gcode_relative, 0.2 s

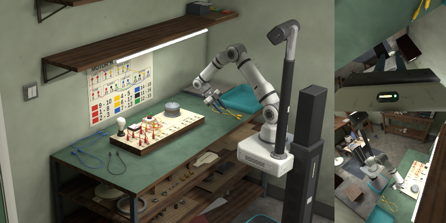R 479 -73 112, -69 -24 -69, -7 -92 39, 29. Base. Camera -1267 2177 1337, 65 -65 -40, -71 -71 1

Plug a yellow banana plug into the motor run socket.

G91 G1 X-2.1 Y-54.7 Z-6.9 A7.9 B3.4 C-6.7 S28.5
